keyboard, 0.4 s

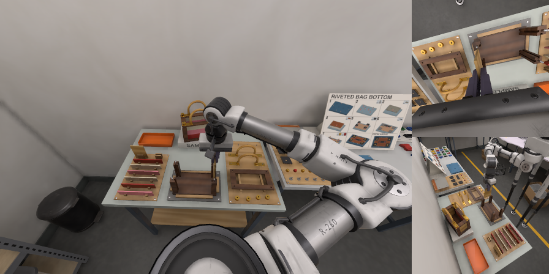R 35 455 341, 1 100 0, -100 1 3, 4. Base. Camera 665, 0 70 72, 100 0 0

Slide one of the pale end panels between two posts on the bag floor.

> f7 x4
